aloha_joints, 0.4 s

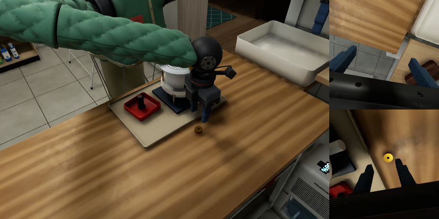R joints -53 135 52 111 -69 73 -24, 725 -239 75, -1 0 -100, 98 -20 -1, 46. L joints 119 21 -102 71 116 -98 49, 886 55 321, 0 0 -100, 0 100 0, 110. Torso joints 475. Camera 1071 -658 604, -56 46 -69, 67 75 -5
[2.083, 0.372, -1.778, 1.244, 2.017, -1.709, 0.854, 1.00, -0.925, 2.357, 0.904, 1.934, -1.206, 1.272, -0.423, 0.42, 0.475]

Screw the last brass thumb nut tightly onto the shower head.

[2.085, 0.374, -1.777, 1.246, 2.017, -1.709, 0.854, 1.00, -0.938, 2.376, 0.835, 1.931, -1.228, 1.195, -0.045, 0.42, 0.474]
